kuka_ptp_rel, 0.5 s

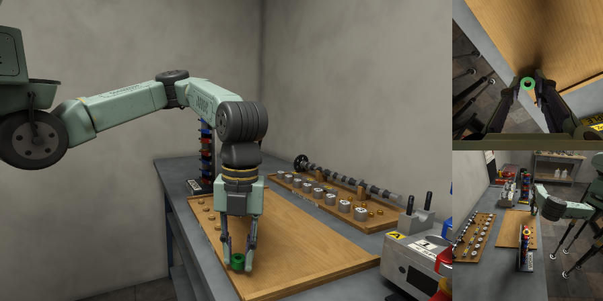R joints -5 107 94 122 77 78 -147, 452 -338 47, 0 0 -100, 53 -85 0, 26. Torso joints 618. Base. Camera 138 -583 327, 73 65 -21, 66 -75 0

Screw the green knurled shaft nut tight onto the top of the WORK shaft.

PTP_REL {A1 -7.59, A2 3.91, A3 -15.64, A4 -2.94, A5 -11.18, A6 11.48, A7 -4.17}
GRIP(21.3)
